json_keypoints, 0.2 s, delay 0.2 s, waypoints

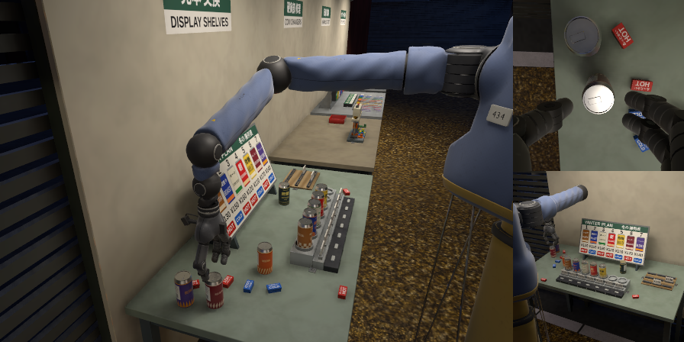R 825 -325 143, 0 -1 -100, -67 -74 0, 63, tips 0 -43 176, 15 42 178, -15 42 178. Base. Camera 997 533 797, -32 -87 -38, -94 35 -1
{"arm": {"points": [824.3, -324.4, 263.2, 852.3, -294.2, 143.1, 796.8, -356.1, 143.3], "thumb": [0.0, -43.5, 176.4], "index": [15.2, 42.0, 177.8], "middle": [-15.2, 42.2, 178.0]}, "base": [0.0, 0.0, 0.000]}

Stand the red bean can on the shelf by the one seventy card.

{"arm": {"points": [825.3, -323.9, 256.7, 854.4, -294.0, 136.8, 798.8, -355.4, 136.6], "thumb": [0.0, -43.7, 176.4], "index": [15.2, 42.4, 177.9], "middle": [-15.2, 42.2, 178.1]}, "base": [0.7, 0.4, 0.001]}
